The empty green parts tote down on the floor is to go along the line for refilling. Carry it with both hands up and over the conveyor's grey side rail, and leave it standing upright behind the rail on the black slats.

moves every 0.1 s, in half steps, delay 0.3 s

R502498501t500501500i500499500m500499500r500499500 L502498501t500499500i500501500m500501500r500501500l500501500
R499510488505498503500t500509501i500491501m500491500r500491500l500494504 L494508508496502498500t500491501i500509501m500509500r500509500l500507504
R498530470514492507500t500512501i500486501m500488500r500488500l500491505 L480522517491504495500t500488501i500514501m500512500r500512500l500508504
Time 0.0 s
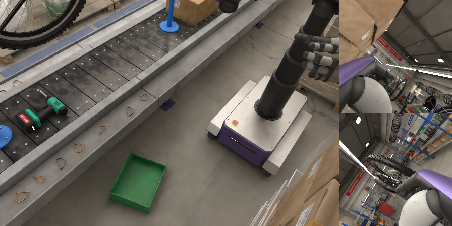C550 R496636602504487401400504495168t526482716i537682718m507683719r478684713l451681680e624721672 L638639456403498526523539589168t526518716i537318718m507317719r478316713l451319680e814723497

R492550449520488513500t500515501i500486500m500488500r500488500l500493504 L469534522485508495500t500485501i500514500m500512500r500512500
R487564437524486515500t500513500i500489500m500488500r500488500 L460542526481510493500t500487500i500511500m500512500r500512500l501507503
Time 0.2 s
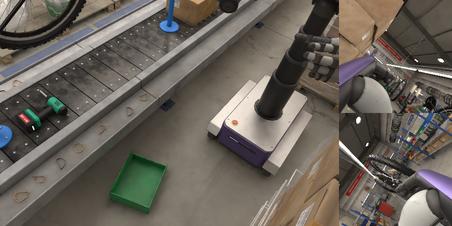C550 R496636602504488401400504495168t526483716i537681719m507682719r478683713l451681680e624721672 L638639456403498526523539589168t526517716i537319719m507318719r478317713l451320681e814723497

R487570428528486515500t500513500i500488500m500488500r500488500l501492504 L459546528479510492500t500487500i500512500m500512500r500512500l500509504
R488572427530488515500t500513500i500487500m500488500r500488500l501490504 L460548529479512492500t500487500i500513500m500512500r500512500l500513504
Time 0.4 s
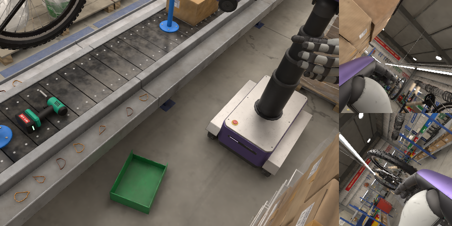C550 R496640597508494401400500491153t526492717i537670720m507673719r478673713l451674684e622721673 L635642458404501528526542587153t526508717i537330720m507327719r478326713l451328685e814722495

R488572427530490515500t500513500i500488500m500488500r500488500l500490504 L465548529479512492500t500487500i500512500m500512500r500512500l499512503
R487574424530490515500t500512500i500488500m500488500r500488500 L465550525480512490500t500488500i500512500m500512500r500512500l499512501
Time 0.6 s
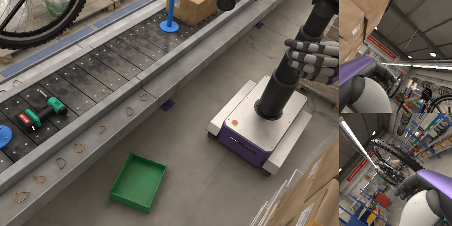C550 R495648590515504401401495485137t526501718i537663719m507666719r478666713l451671685e619720674 L631647461405506531530548582137t527499718i537337719m507334719r478334713l453335688e814720490

R486572421529492517500t500510500i500488500m500488500r500488500l500489502e449486485 L467550526480510490500t500490500i500512500m500512500r500512500l499505498
R485570420529494517500t500510500i500488500m500488500r500488500l500484502 L467550526479510492500t500490500i500512500m500512500r500512500
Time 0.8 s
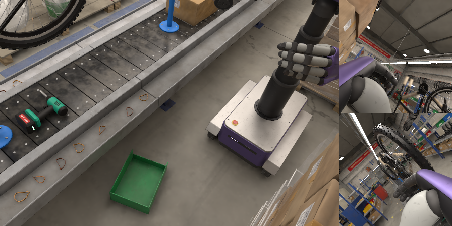C550 R494657582520515403403491479121t526509718i537654719m507658719r478658713l452663688e614718676 L626653464407511534534554577120t526491718i537346719m507342719r478341713l453346692e814718484

R486566417528494516500t500510500i500488500m500488500r500488500l500485501 L468550527479512492500t500490500i500512500m500512500r500512500l500507499
R487564415528494519500t500509500i500488500m500488500r500488500l500489500 L468552524479512492500t500490500i500512500m500512500r500512500l500512500
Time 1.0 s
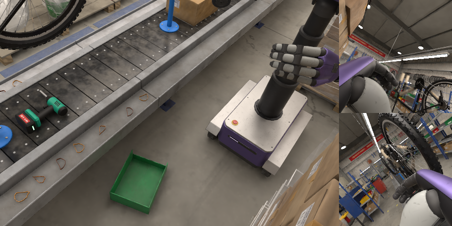C550 R492666573524526407405488472106t526517718i537647719m507650719r478650713l451660690e610716676 L622658467408516537539558572105t527483718i537353719m507350719r478350713l452354693e814716477

R488564413528496519500t500509500i500488500m500488500r500488500l500490500 L469552520479510492500t500491500i500512500m500512500r500512500l500512500
R489562411526498520500t500509500i500488500m500488500r500488500l500489500 L469552520479510492500t500491500i500505500m500512500r500512500l500511500
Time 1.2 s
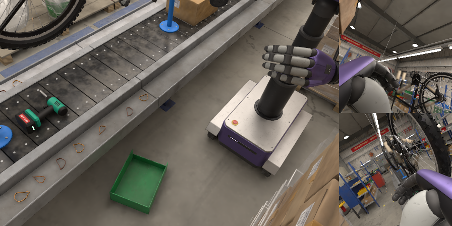C550 R490674565526537411407485467092t526523718i537639719m507642719r478643713l452647691e605715675 L619664470410521538542563566092t526477718i537361719m507358719r478357713l452355691e813713472

R490556410524498519500t500509500i500488500m500488500r500488500l500489500 L471550521479510494500t500491500i500505500m500505500r500505500l500505500
R489554407526498520500t500509500i500495500m500488500r500488500l500489500e449490445 L471552521479512494500t500492500i500503500m500505500r500505500l500503500
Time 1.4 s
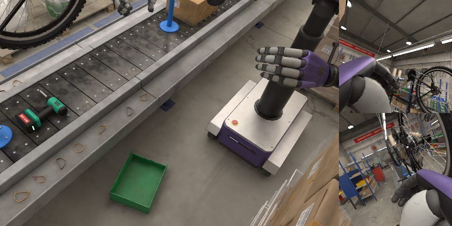C550 R489682555527547416409483461078t526528718i537631719m507635719r478635713l452640691e600713674 L615670472412526540546566559078t527471718i537369719m507366719r478365713l452364691e811710465

R491552403525498522500t500510500i500495500m500495500r500495500l500489500e450490436 L470556519479512494500t500498500i500504500m500501500
R492548402524498523500t500510500m500495500r500496500l500495500e452490431 L469556516479510494500t501487498i500510499m500506499
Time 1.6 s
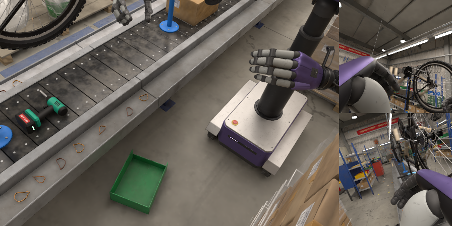C550 R487689546526557422412481457065t526534718i537623719m507627719r478627713l452633691e595711672 L612676475414531541550570552066t526466718i537373719m507373719r478373713l452371691e809708460

R494544398524498523500t500507499i500493499m500498499l500496500e456488424 L470558514478510495500t500496500i500503500m500501500
R495540396524500523500t500501500i500499500m500498500 L469558516476510494500t501486498i500506499m500505499
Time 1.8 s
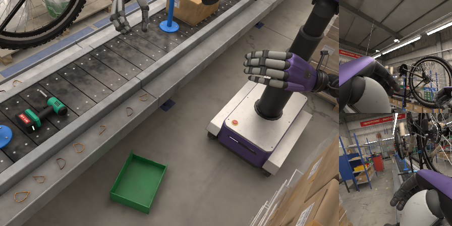C550 R486696536525566429414480452054t526539718i537619719m507619719r478620713l451626691e589709669 L608683477416535542553573544059t527461718i537376719m507375719r478374713l452372691e807705455

R496536393524500523500t500507498i500496499m500498499 L469560513476510494500t499506501i500495500m500499500
R499534392524500523500t501517496i500492498m500495499 L468562510476510494500
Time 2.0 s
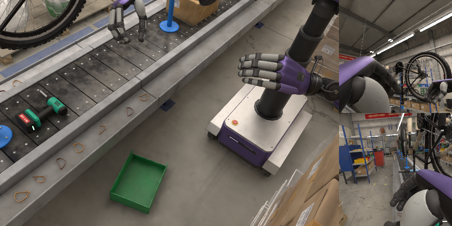C550 R485702526522574436417479448045t526546718i537617719m507618719r478618713l451622691e584708663 L605689478418540541555575536050t527456717i537381719m507377719r478376713l452372691e803702450

R500528390521500524500t500502500i500499500m500499500 L467566508473510495500i500495501m500498501
R501524388521500524500t500494502i500505501m500501501 L465566507473510495500
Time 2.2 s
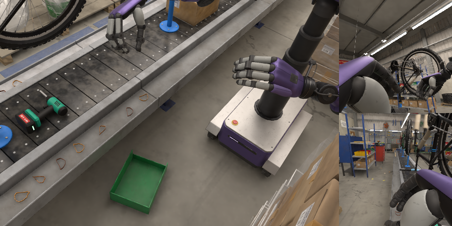C550 R483708515518581444420479444043t526547717i537614719m507617719r478617713l451621691e579706656 L601696480420544541557578527044t527451717i537382719m507379719r478376713l452372691e799699447

R503520385523502525500t499489503m500503501 L463568506473510495500
R502516382523504525500 L461568502471510496500
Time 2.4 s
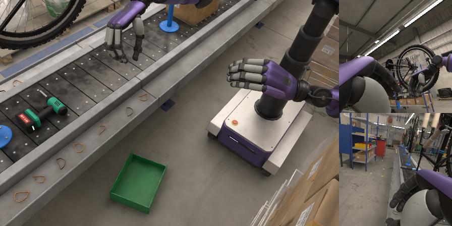C550 R483712504513588453422480441028t527558715i537609718m507614718r478617713l451620691e574703648 L598703481422548539558579518054t526458717i537378719m507377719r478376713l452372691e795697443

R506512379523504525500 L459572497470508498500
R506510378523506525500 L454572492470508498500
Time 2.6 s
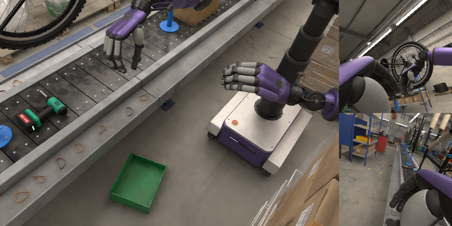C550 R482716493507592462424480438038t527550717i537614719m507615719r478617713l451620691e571701637 L594711481424553537559580508056t526459718i537377720m507377719r478376713l452372691e789694440

R508506378524508523500 L452574489467506499500e418488498
R511502378524510523500 L446572482466506501500e417494509
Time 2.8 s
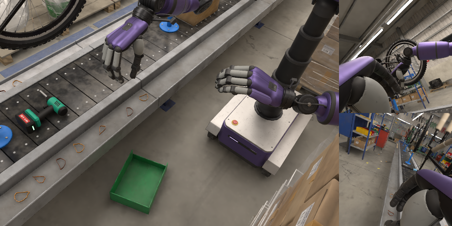C550 R481719481500596472425481437042t526548718i537616719m507616719r478617713l451620691e568699625 L589719481425557534559581497056t526459718i537377720m507377719r478376713l452372691e783692438

R516498380523512521500 L447572477466502501500
R522498383520512517500 L444566474468500502500
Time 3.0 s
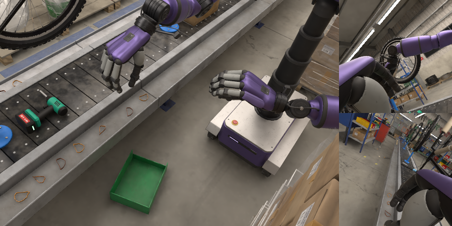C550 R481721469493598482425483437042t526548718i537616719m507616719r478617713l451620691e568695610 L584727480426560530558580486056t526459718i537377720m507377719r478376713l452372691e777691437

R524498396517514515500 L447558473470498501500
R523498415513512514500 L456546473475496501500
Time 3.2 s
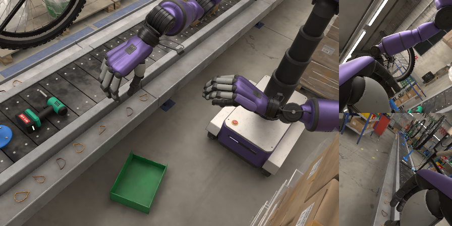C550 R481722457487599494423486438042t526548718i537616719m507616719r478617713l451620691e568689594 L578736477425562524557578474056t526459718i537377720m507377719r478376713l452372691e769691438

R524500431511510510500 L461534476477496502500
R523498442507510508500 L466528478479496501500
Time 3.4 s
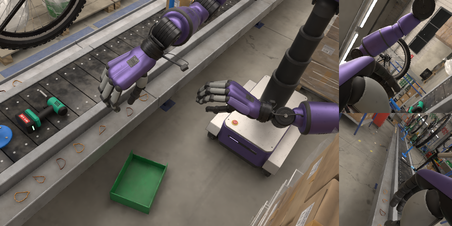C550 R482723445484599504420489441042t526548718i537616719m507616719r478617713l451620691e570681578 L572743473424563518555576465056t526459718i537377720m507377719r478376713l452372691e762692441

R524498454504508506500 L471522483484496501500
R523498464502506505500 L480518483488494501500
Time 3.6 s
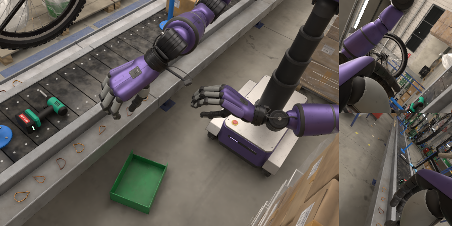C550 R484724437482598512417492444042t526548718i537616719m507616719r478617713l451620691e574672564 L567748470424564512554573459056t526459718i537377720m507377719r478376713l452372691e756692444

R522500471500506504500 L482512486490494502500
R519496480498504504500 L487508491491496500500
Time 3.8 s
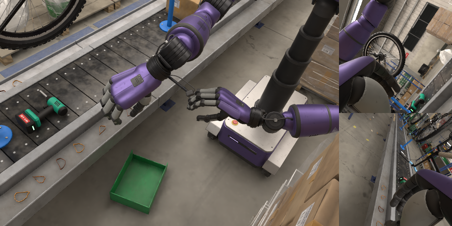C550 R485724433482597516416494447042t526548718i537616719m507616719r478617713l451620691e577663554 L564750468423563509554572455056t526459718i537377720m507377719r478376713l452372691e752692446

R515494492
L500498500
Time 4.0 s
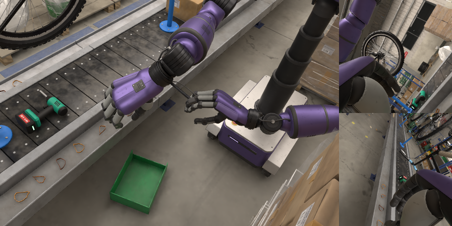C550 R487725428483596520414495450042t526548718i537616719m507616719r478617713l451620691e580656547 L561753465422563505554570453056t526459718i537377720m507377719r478376713l452372691e749693447

hold
hold
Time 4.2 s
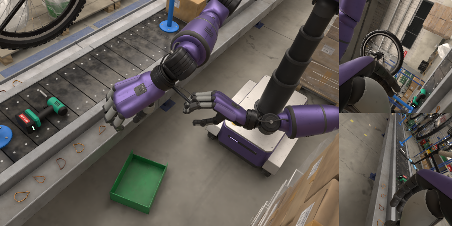C550 R489725425483596521413495451042t526548718i537616719m507616719r478617713l451620691e583650542 L559754464422563502554568451056t526459718i537377720m507377719r478376713l452372691e747693449

R504498505500500500500
hold
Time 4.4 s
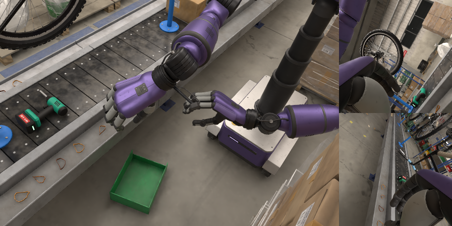C550 R489724425482596520413494451042t526548718i537616719m507616719r478617713l451620691e583652543 L559754464423563502554568451056t526459718i537377720m507377719r478376713l452372691e747693448

L501494503
hold
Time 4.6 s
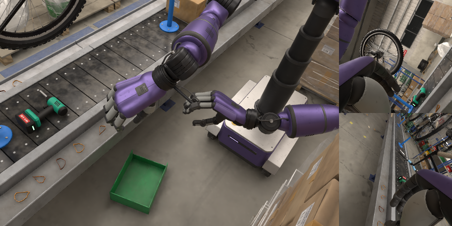C550 R489725425482596520413494451042t526548718i537616719m507616719r478617713l451620691e583653543 L559754464423563502555568451056t526459718i537377720m507377719r478376713l452372691e748693448

hold
hold
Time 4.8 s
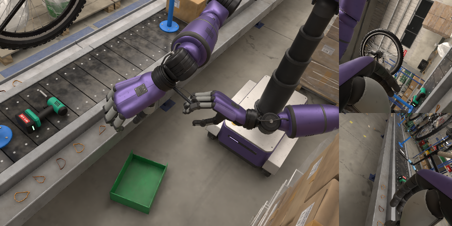C550 R489725425482596520413494451042t526548718i537616719m507616719r478617713l451620691e583652543 L559754464423563502555568451056t526459718i537377720m507377719r478376713l452372691e748693448

hold
hold
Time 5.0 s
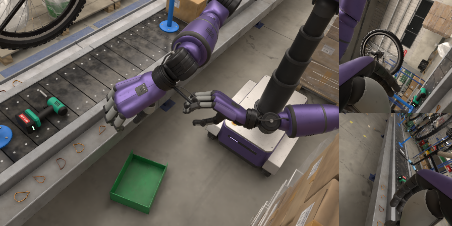C550 R489725425482596520413494451042t526548718i537616719m507616719r478617713l451620691e583652542 L559754464423563502555568451056t526459718i537377720m507377719r478376713l452372691e748693448

R505488503 L504500502
R505498503e508456471 L504508502e478510511
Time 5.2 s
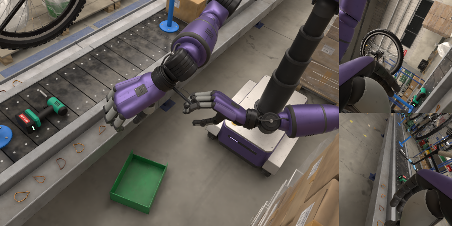C550 R489726426482596521413494451042t526548718i537616719m507616719r478617713l451620691e583652543 L559754464423563502555568451056t526459718i537377720m507377719r478376713l452372691e748693448

R505506503e508468471 L502516501e479518510
R504516505e510478467 L501522503e478524507
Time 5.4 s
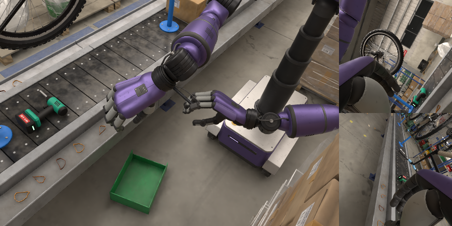C550 R489726426482596521413494451042t526548718i537616719m507616719r478617713l451620691e583652543 L559754464423563502555568451056t526459718i537377720m507377719r478376713l452372691e748693448

R504524505e512482468 L500524500e478528507
R504528505e512488468 L501532503e478534507
